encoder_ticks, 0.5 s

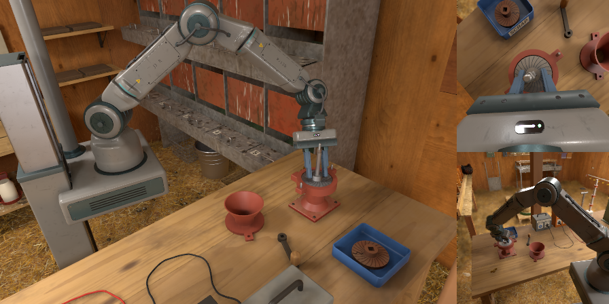R joints 29 45 1 86 -37 52 -72, 535 -375 117, -17 -43 -89, -92 39 -1, 34. Torso joints 504. Base. Camera -3 -961 638, 36 79 -50, 89 -45 -6
2379,2561,2058,3026,1629,2638,1232,34,504,0,0,2048

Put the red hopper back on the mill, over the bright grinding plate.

2371,2540,2064,3026,1637,2661,1228,50,505,0,0,2048
